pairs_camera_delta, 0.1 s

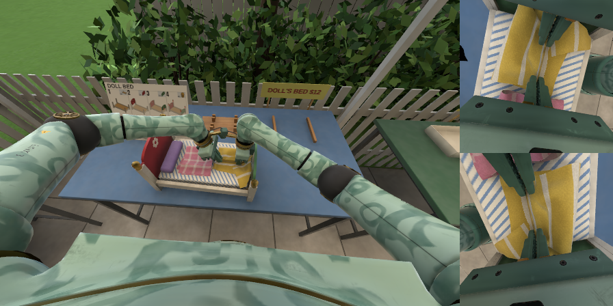R 39 35 665, -10 58 81, 10 -80 59, 4. L -46 25 670, 39 57 72, -11 81 -58, 4. Base. Head 4 54. Camera 1483, 0 -58 -81

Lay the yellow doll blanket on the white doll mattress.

R: position x=+2 y=+4 z=+12 rotation rx=+0.5 ry=+0.5 rz=-0.3 grip=+12 | L: position x=+0 y=+5 z=+11 rotation rx=-0.1 ry=-0.4 rz=+0.2 grip=+12 | base forward=+0 left=+0 turn_left=+0.0
